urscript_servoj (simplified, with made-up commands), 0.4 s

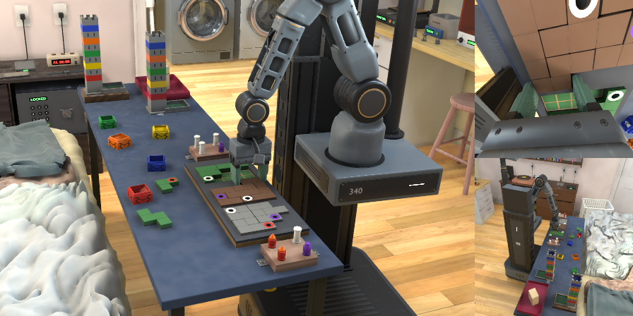R joints 90 18 140 0 22 85, 58 -291 30, 0 0 -100, 10 -100 0, 61. Torso joints 358. Base. Camera 1347 -699 707, -87 25 -42, 27 96 3
servoj([1.5748, 0.3147, 2.4419, -0.0076, 0.3870, 1.4758])
rq_move(88)
set_torso([0.358])
set_base([0.000, 0.000, 0.0000])

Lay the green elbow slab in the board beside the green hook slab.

servoj([1.5746, 0.2806, 2.4443, -0.0091, 0.4176, 1.4776])
rq_move(66)
